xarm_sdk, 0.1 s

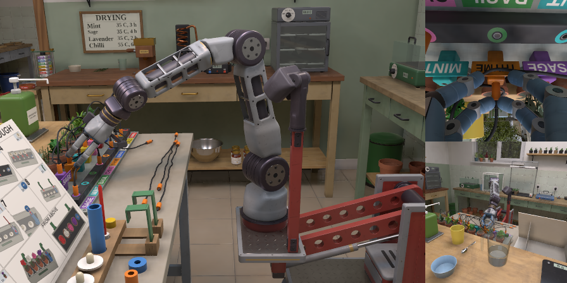R 874 214 885, 69 5 -72, -6 100 1, 29, tips 18 -22 146, 18 23 147, -18 9 143, -18 -9 143. Base. Camera 437 1382 1295, 3 -95 -30, -100 -2 -2
arm.set_servo_cartesian([873.9, 213.7, 885.2, 179.6, 43.6, -176.6])
arm.set_gripper_position(194)
arm.move_thumb(18.4, -21.9, 146.0)
arm.move_index(18.4, 22.8, 146.6)
arm.move_middle(-18.4, 8.6, 143.3)
arm.move_ring(-18.4, -9.3, 143.4)
base.move(0.0, 0.0, 0.0)

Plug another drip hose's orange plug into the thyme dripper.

arm.set_servo_cartesian([874.2, 212.8, 887.0, 180.0, 42.2, -176.5])
arm.set_gripper_position(196)
arm.move_thumb(18.4, -22.8, 146.3)
arm.move_middle(-18.4, -5.4, 137.1)
arm.move_ring(-18.4, 5.2, 137.3)
base.move(-0.1, 0.3, 0.0)
